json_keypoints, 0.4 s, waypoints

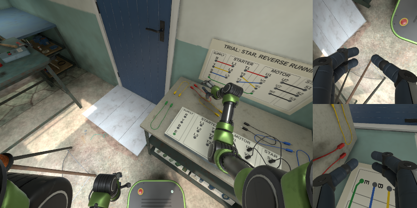R 749 -341 919, 86 41 -30, 21 25 94, 23, tips 0 -21 146, 12 20 147, -12 20 147. L 190 219 695, 43 7 -90, -88 -16 -44, 22, tips 0 20 145, 12 -19 146, -12 -19 146. Base. Head 0 53. Camera 106 -1 1551, 60 0 -80, 0 -100 0
{"right": {"points": [646.5, -390.6, 955.4, 744.8, -346.3, 898.4, 754.1, -335.3, 939.4], "thumb": [0.0, -20.9, 145.6], "index": [11.5, 19.6, 146.6], "middle": [-11.5, 19.8, 146.7]}, "left": {"points": [137.8, 210.6, 803.0, 171.2, 215.7, 685.9, 208.5, 222.5, 704.5], "thumb": [0.0, 20.2, 145.3], "index": [11.5, -19.0, 146.4], "middle": [-11.5, -19.3, 146.4]}, "base": [0.0, 0.0, 0.000], "head": [0.000, 0.921]}

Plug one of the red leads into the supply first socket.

{"right": {"points": [720.0, -385.1, 927.1, 809.5, -342.6, 856.0, 806.7, -310.1, 885.5], "thumb": [0.0, -21.3, 146.0], "index": [11.5, 19.4, 146.8], "middle": [-11.5, 20.1, 146.8]}, "left": {"points": [137.7, 210.6, 802.9, 171.1, 215.7, 685.9, 208.6, 222.5, 704.5], "thumb": [0.0, 19.6, 145.3], "index": [11.5, -19.5, 146.6], "middle": [-11.5, -19.1, 146.3]}}
